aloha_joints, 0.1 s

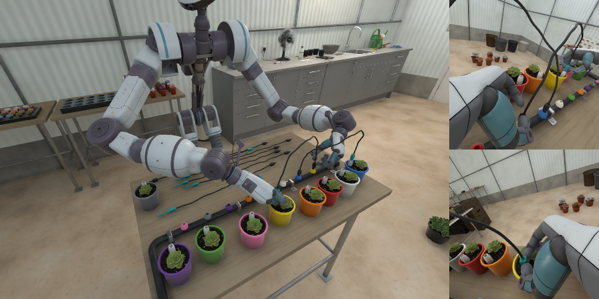R joints 65 43 -62 97 60 -32 63, 766 -34 110, -3 76 -65, 100 1 -3, 0, tips 21 42 133, 28 70 135, 9 56 78. L joints 35 30 0 91 81 -77 -2, 679 256 85, -23 -69 -68, -94 34 -4, 10, tips 24 -37 133, 26 -80 136, 9 -55 92. Torso joints 506. Base. Camera 1145 -427 637, -75 37 -54, 46 89 -3
[0.608, 0.518, 0.001, 1.588, 1.409, -1.342, -0.040, 0.09, 0.024, -0.037, 0.133, 0.026, -0.080, 0.136, 0.009, -0.055, 0.092, 1.138, 0.746, -1.074, 1.687, 1.040, -0.555, 1.107, 0.00, 0.021, 0.042, 0.133, 0.028, 0.070, 0.135, 0.009, 0.056, 0.078, 0.506, 0.000, 0.000, 0.000]

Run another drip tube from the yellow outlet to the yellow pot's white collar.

[0.609, 0.512, -0.007, 1.593, 1.402, -1.336, -0.034, 0.03, 0.024, -0.040, 0.133, 0.027, -0.074, 0.136, 0.009, -0.055, 0.092, 1.138, 0.743, -1.076, 1.682, 1.044, -0.553, 1.103, 0.00, 0.028, 0.068, 0.118, 0.032, 0.047, 0.118, 0.009, 0.056, 0.078, 0.506, 0.000, 0.000, 0.000]
